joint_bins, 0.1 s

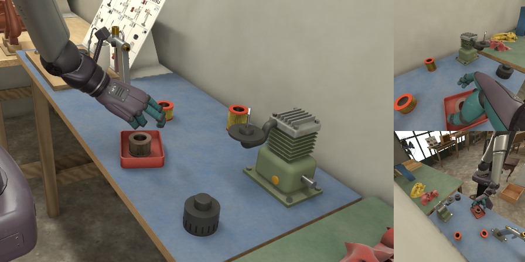R joints -45 29 -8 126 88 -40 18, 481 159 75, 53 27 -80, 45 -89 0, 75, tips 15 2 125, 24 92 126, 6 92 126, -10 40 66, -21 39 59. Torso joints 646. Camera 11 -554 507, 59 65 -48, 77 -63 8

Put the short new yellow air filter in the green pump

134 130 127 126 101 137 139 201 128 128 128 128 128 128 128 128 128 128 128 128 128 128 128 128
